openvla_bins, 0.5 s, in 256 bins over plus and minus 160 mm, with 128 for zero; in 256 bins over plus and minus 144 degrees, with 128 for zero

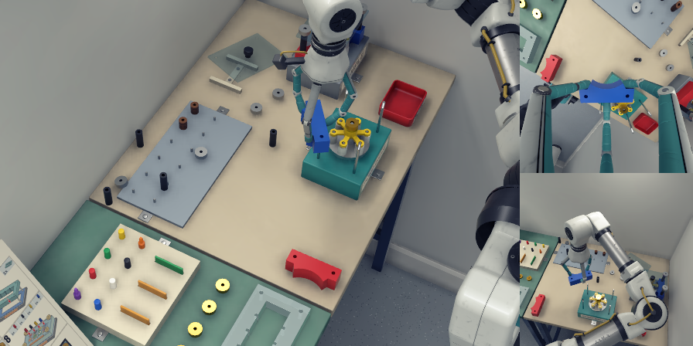R 108 -96 1642, -4 60 80, 39 -72 57, 55, tips 0 -41 199, 36 21 199, -17 11 198. Base. Camera 1439, 4 -60 -80

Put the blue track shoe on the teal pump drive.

191 71 170 129 107 101 59 128 128 128 128 128 128 127 129 128 128 128 128
